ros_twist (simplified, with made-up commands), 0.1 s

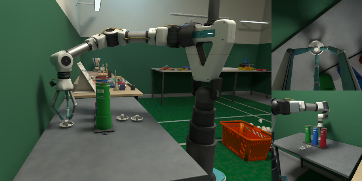R 624 -411 52, 0 0 -100, -100 -3 0, 26, tips 0 -20 200, 17 10 200, -17 10 200. Base. Camera 876 490 374, -61 -77 -20, -79 61 2

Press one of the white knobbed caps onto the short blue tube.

twist: {linear: {x: 0.000, y: 0.000, z: 0.000}, angular: {x: 0.00, y: 0.00, z: 0.00}}
gripper: {position: 0.027}
thumb: {thumb_x: 0.000, thumb_y: 0.000, thumb_z: 0.000}
index: {index_x: 0.000, index_y: 0.000, index_z: 0.000}
middle: {middle_x: 0.000, middle_y: 0.000, middle_z: 0.000}
cmd_vel: {linear: {x: 0.000, y: 0.000}, angular: {z: 0.00}}
